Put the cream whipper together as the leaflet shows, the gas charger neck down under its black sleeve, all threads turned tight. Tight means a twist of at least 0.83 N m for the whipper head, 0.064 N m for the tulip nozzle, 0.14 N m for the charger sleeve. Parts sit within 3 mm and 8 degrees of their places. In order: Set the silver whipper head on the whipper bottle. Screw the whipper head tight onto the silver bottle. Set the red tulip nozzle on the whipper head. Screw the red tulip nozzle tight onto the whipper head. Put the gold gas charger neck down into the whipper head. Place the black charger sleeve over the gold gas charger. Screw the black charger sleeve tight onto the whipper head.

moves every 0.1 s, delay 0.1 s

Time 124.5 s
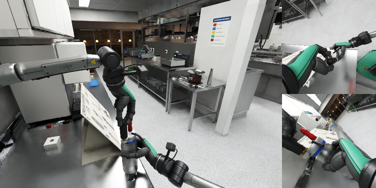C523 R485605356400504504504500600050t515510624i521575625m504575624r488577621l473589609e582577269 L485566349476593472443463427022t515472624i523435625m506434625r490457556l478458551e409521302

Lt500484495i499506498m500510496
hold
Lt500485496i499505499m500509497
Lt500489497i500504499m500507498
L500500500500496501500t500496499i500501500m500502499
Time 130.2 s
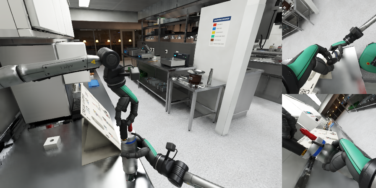C523 R485605356400504504504500600050t515510624i521575625m504575624r488577621l473589609e582578269 L485567349473593474435463434023t515473624i523435625m507435626r490457556l478458551e409522302

L499500500500496500500t500498500i500501500m500502500
L499500500499489500500t500501500i500499500m500499500
L498500501498471500500t500501500i500498500m500498500
L497500501498454501500t501502500i500497500m500498500e501492498
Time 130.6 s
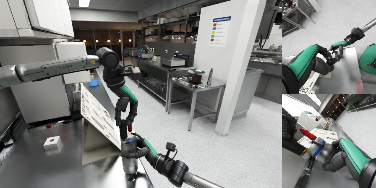C523 R485605356400504504504500600050t515510624i521575625m504575624r488577621l473589609e582577269 L485567348475593472441463429024t515474625i523435625m507434626r490457556l478458551e409522302

Ri500493499m500495499r500498500 L496500501499447501500t501503500i500497500m500497500
L496500500499445501500t500504500i500495500m500494500r500501501l500501501
L496501499499445501500m500495499r500501502l500500503e507491501
L497500499499445501500t500502500m500497499r500502506l501502505e508490501
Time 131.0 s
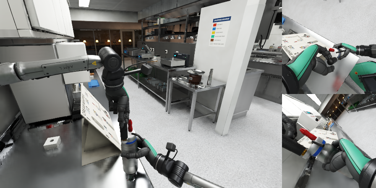C523 R485605356400504504504500600050t515510624i521575625m504575624r488578621l473589609e582577269 L485567348502592462505462408031t515477624i524431625m507430626r490457556l478458551e410520301

L497499499499444500500m500500499r500501504l500501503
L497500498499444500500r500501503l501502505
L498500497499445500500r500500502e510493503
L498500497499445501500l501501503
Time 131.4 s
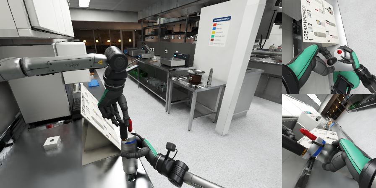C523 R485605356400504504504500600050t515510624i521575625m504575624r488578621l473589609e582577269 L484567348533592479577461450035t515478624i524428625m507428625r490459561l478461557e414515302

L499499496499444501500r500500502l500500502
L500500496499444501500r500500502e510495503
L501500497499445501500e511494503
L501499497499445501500r500500502
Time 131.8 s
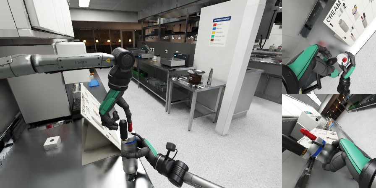C523 R485605356400504504504500600050t515510624i521575625m504575624r488578621l473589609e582577269 L484567348538592507591461515035t515478624i524428625m507428625r490459563l478461559e418514304

L502499497499445501500
L503500497499444501500r500500502
L503500498499444501500e504496500
L503500499499449500500
